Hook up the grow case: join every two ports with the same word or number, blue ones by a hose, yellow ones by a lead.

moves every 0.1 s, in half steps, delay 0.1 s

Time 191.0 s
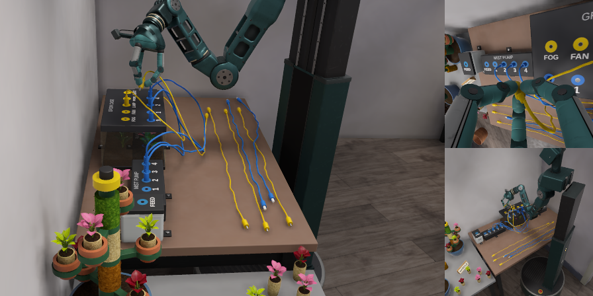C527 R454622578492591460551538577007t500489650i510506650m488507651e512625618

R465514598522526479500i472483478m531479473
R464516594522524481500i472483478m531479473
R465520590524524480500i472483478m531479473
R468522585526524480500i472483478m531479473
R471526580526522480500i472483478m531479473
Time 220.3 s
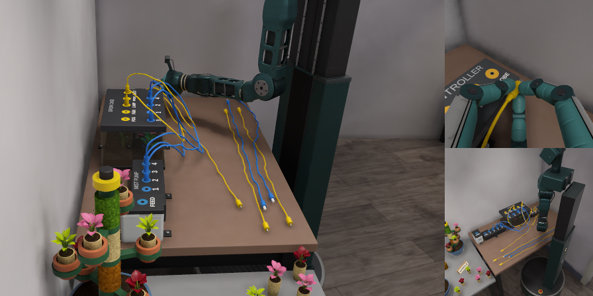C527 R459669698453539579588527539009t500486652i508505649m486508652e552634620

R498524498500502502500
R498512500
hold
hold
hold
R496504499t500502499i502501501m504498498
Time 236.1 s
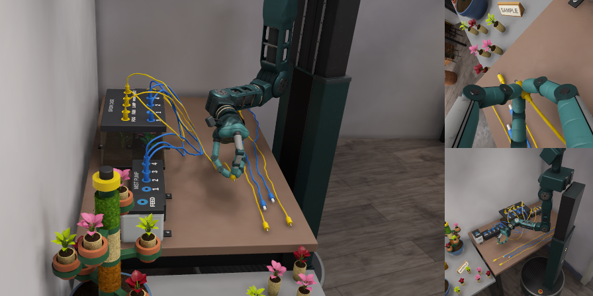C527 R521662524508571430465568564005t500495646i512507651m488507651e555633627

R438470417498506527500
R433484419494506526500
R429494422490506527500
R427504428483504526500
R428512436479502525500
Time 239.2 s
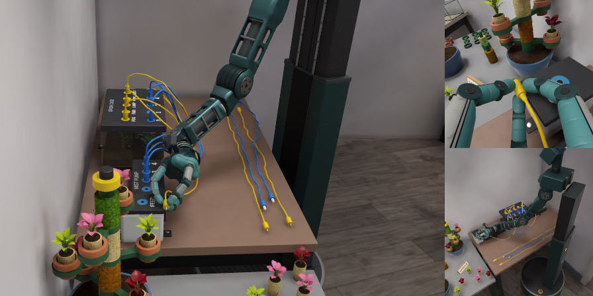C527 R482666489477536409434563541013t500486651i513508651m487507651e521623591

R511488502t500512494i485491491m515491491
R517474504t500521488i474484481m526484481
R521462512500500498500t500524484i470482475m530482474
R525444529501502494500t500522485m530482475
R527432547502504489500m530482475
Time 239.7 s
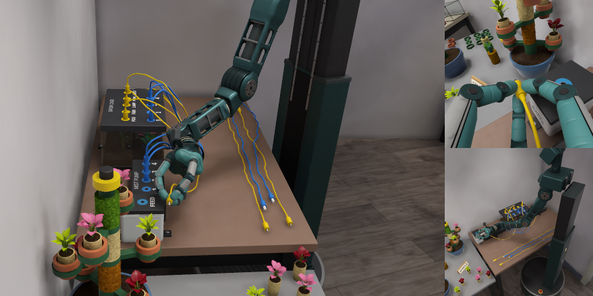C527 R485661490478537410435563542008t500489650i511506650m489507650e527626596

R525426566501508485500t500521486
R522426579502510481500
R516430589501512479500
R510436592501512479500
R505442595501512477500
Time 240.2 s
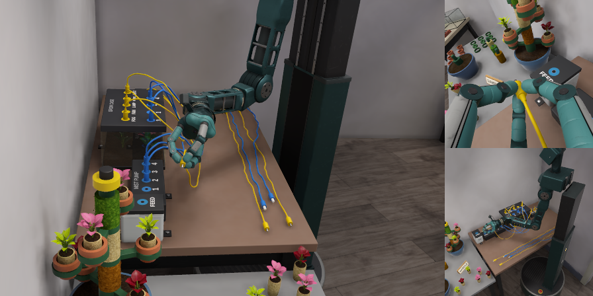C527 R490644508477542412447570548007t500490649i511506650m489506650e541633613

R502446598503512477500
R500450600503514477500
R498454601501514479500
R494458602501514479500
R493462604503514479500
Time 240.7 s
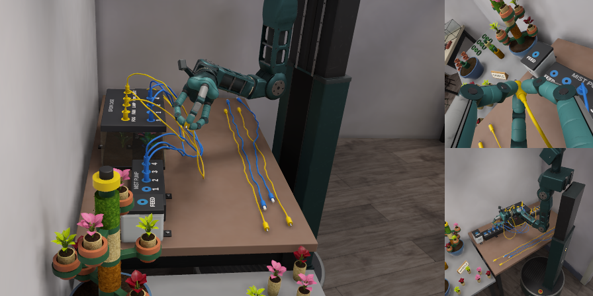C527 R491630534476549416468577555007t500490649i511506650m489506650e554634624

R491464605503514479500
R487468605503516479500
R485470606503516479500
R483474606503516479500
R481476607503518479500
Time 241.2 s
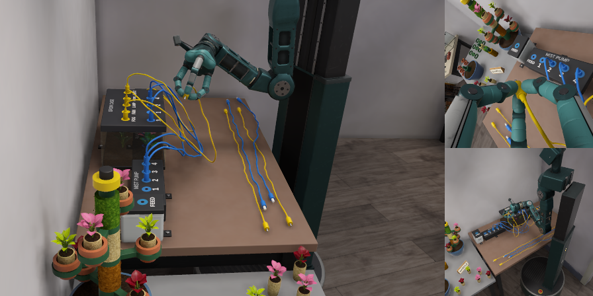C527 R488621561474556421491580560007t500490649i511506650m489506650e560633622

R479478607505518478500
R477480610505518478500
R474484610505518478500
R472488611507520478500
R471492609508520480500
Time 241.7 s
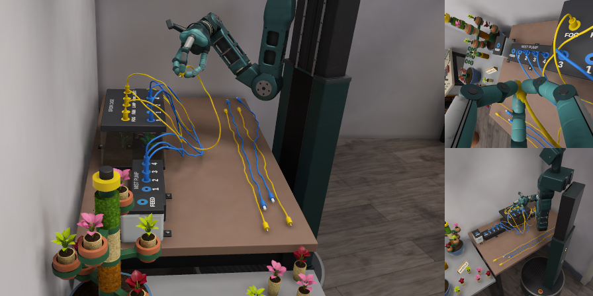C527 R482616589473564428516577562007t500490649i511506650m489506650e549634622

R469494609508522480500
R469498609509522477500
R467502608511524477500
R464506606511524477500
R462510605513526477500
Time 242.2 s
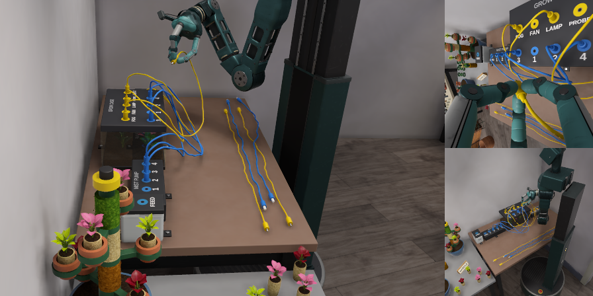C527 R475616617473574438543567561007t500490649i511506650m489506650e534631634

R461514601513526477500
R460520597515528476500
R461524593518526478500
R462530586519526477500
R462534578519524477500
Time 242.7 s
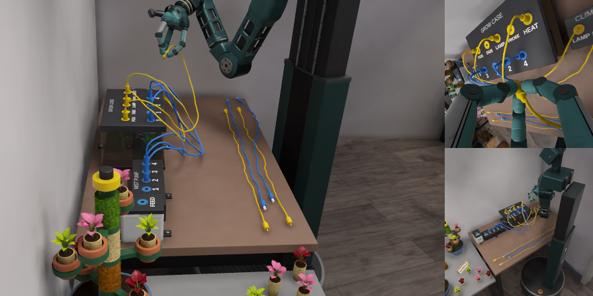C527 R464620644478585453569548554007t500490649i511506650m489506650e523625647

R463536572521524477500
R463540566523522476500
R464544559523522474500
R467546553523520474500
R467550546523518474500
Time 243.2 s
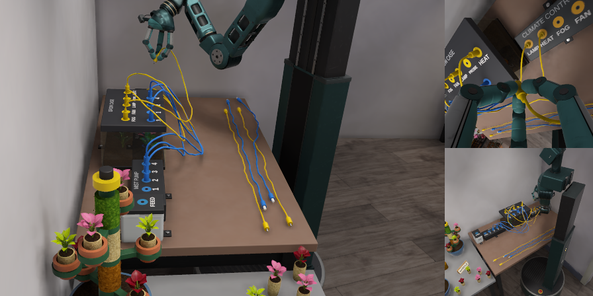C527 R455631663490596473587522544007t500490649i511506650m489506650e515620652

R468552542525518474500
R471554535525516474500
R474556530525514474500
R475562526524512470500
R477568524522510470500
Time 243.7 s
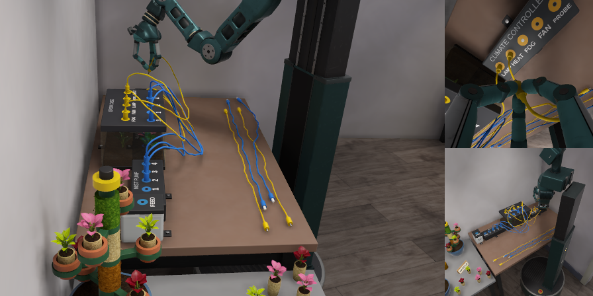C527 R448645674512599493595491531007t500490649i511506650m489506650e507616651

R480574519519508473500
R483576516516506478500
R488568509513504485500
R495554503508502490500
R498538500
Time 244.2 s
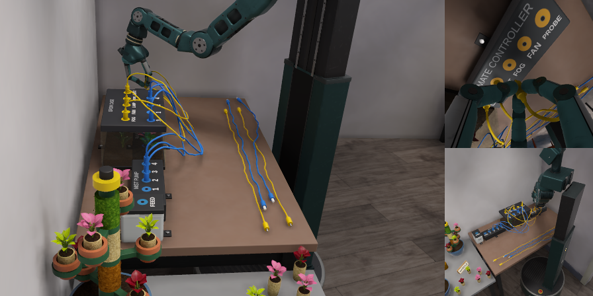C527 R444663680534594506591466521007t500490649i511506650m489506650e498611649

R498526500502500500500
R500514500
hold
R500500500
Rt500520487i470484476m531483474
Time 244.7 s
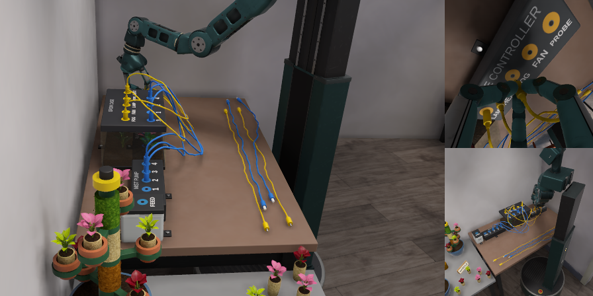C527 R444669680536593508591463520007t500490649i511506650m489506650e497610649

Rt500522485i468483473m532482471
R497504503t500523484i467482471m534481469
R493508504498500502500i467482471
R494508501i466482471
R502508498i466482471
R505508497i466482471
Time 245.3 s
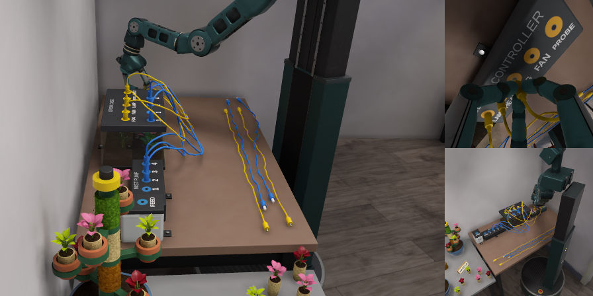C527 R443670680535593507591464521007t500490649i511506650m489506650e497610649

R505508497i466482471
R502510500498500500500i466482471
R500514500i466482471
R502518500498500502500i466482471
R504522499i466482471m534481470
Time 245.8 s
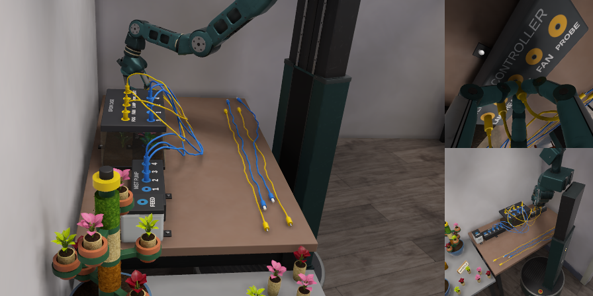C527 R443672680535594506591465521007t500490649i511506650m489506650e497610649

R504526499i466482471m534481470
R506530499i466482471m534481470
R506530499t500523484m533481472
hold
R504510499
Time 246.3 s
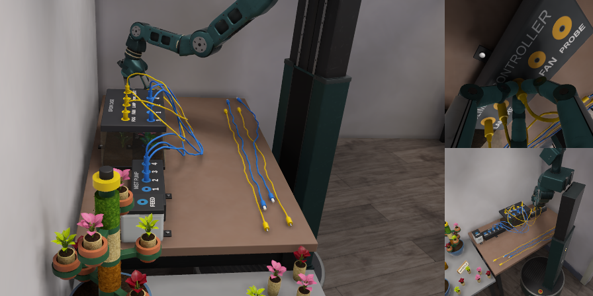C527 R443674680533594506592466521007t500490648i511506650m489506649e498610649

R500498500
R500496500
hold
hold
hold
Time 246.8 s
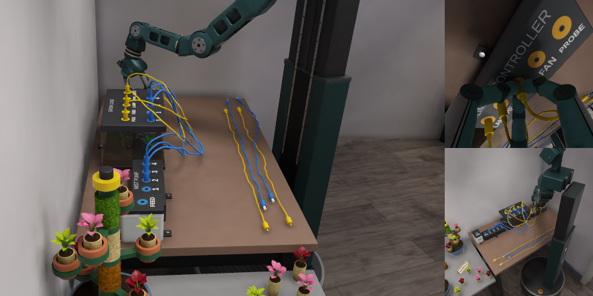C527 R443674680534594506592466521007t500490649i511506650m489506650e498611649

hold
Rt500513493i481489488m519489488
Rt500499500i499500500m501500500
Ri501500500m499500500
Rt500499499i501500499
Rt500499499i501500499m499500499
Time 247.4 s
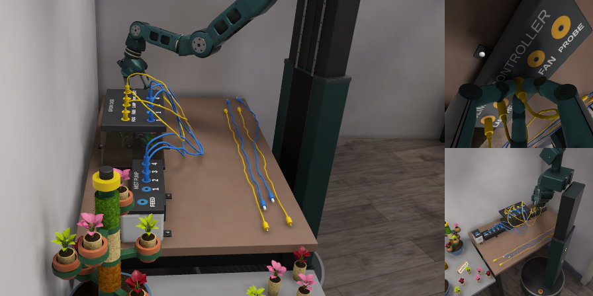C527 R443673680534594506592466521011t500488650i513507651m487507651e498611649

Rt500498499i501501499m499501499
Rt500498500i502501500m498501499
hold
R498492498t500493502i506503501m494503501
R496478499t500486503i511507502m489507502
R485460497t500480503i516509502m484509502
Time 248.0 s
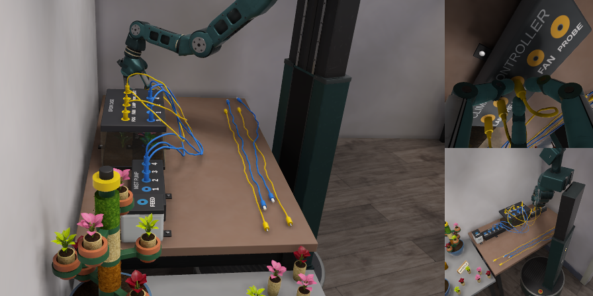C527 R443672680534594506592466521022t500482650i517510651m483510650e498611649

R474446494t500483502i514508501m486508502
R463432492t500489501
R453418490i505503500m495503500
R456416479500500502500t500498500
R469424464501496504500
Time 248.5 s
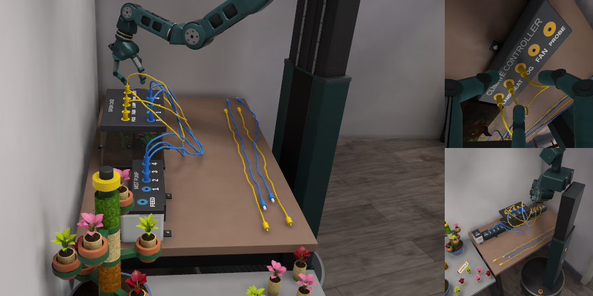C527 R434655678533594506592466521060t500462653i533519652m467519653e492604650

R485430444502490508500
R496428425503484514500
R504432419504478520500t500506500i495497500m505497500
R511442420503472522500t500512500i490494500m510494500
R516456425501470522500t500512500i489494500m510494500
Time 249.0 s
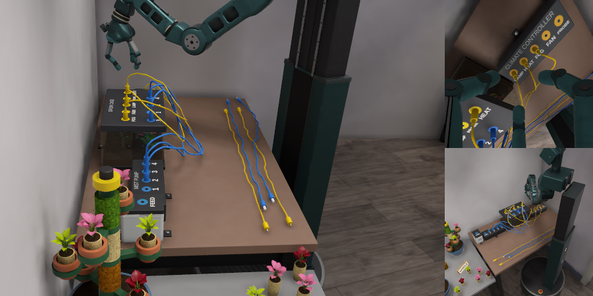C527 R432637662520597513592477532056t500464653i532518653m468518652e491607642

R519462430499468525500t500511500i489494500m510494500
R523466429497468523500t500505500i495497500m504498500
R525470429497468523500t500503500i496498500m504498500
R529474428495468522500t500504499i496498499m504498499
R531476427494468520500t500509497i490494496m510494496
